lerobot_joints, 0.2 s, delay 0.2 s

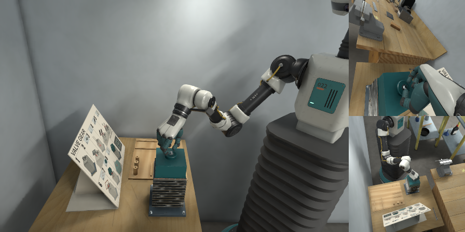R joints 21 22 113 30 -92 -2, 511 -294 236, 4 1 -100, 97 24 4, 9, tips 17 30 107, 18 64 108, 6 43 74, -10 41 66, -21 39 59. Torso joints 401. Base. Camera 942 199 698, -60 -68 -43, -77 63 8
{"j1.pos": 21.2, "j2.pos": 22.2, "j3.pos": 113.0, "j4.pos": 29.9, "j5.pos": -92.1, "j6.pos": -2.2, "grip.pos": 9, "thumb_x.pos": 17.1, "thumb_y.pos": 29.7, "thumb_z.pos": 106.6, "index_x.pos": 17.7, "index_y.pos": 64.0, "index_z.pos": 108.0, "middle_x.pos": 6.4, "middle_y.pos": 43.3, "middle_z.pos": 74.3, "ring_x.pos": -10.2, "ring_y.pos": 40.6, "ring_z.pos": 66.3, "little_x.pos": -21.4, "little_y.pos": 39.4, "little_z.pos": 59.1, "t1.pos": 400.9, "forward.pos": 0.0, "left.pos": 0.0, "turn_left.pos": 0.0}

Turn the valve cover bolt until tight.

{"j1.pos": 20.8, "j2.pos": 21.7, "j3.pos": 112.1, "j4.pos": 29.2, "j5.pos": -91.0, "j6.pos": -2.7, "grip.pos": 10, "thumb_x.pos": 17.3, "thumb_y.pos": 29.1, "thumb_z.pos": 106.6, "index_x.pos": 17.7, "index_y.pos": 64.6, "index_z.pos": 108.2, "middle_x.pos": 5.7, "middle_y.pos": 43.9, "middle_z.pos": 74.4, "ring_x.pos": -10.3, "ring_y.pos": 40.6, "ring_z.pos": 65.9, "little_x.pos": -21.4, "little_y.pos": 39.5, "little_z.pos": 58.5, "t1.pos": 400.9, "forward.pos": 0.0, "left.pos": 0.0, "turn_left.pos": 0.0}
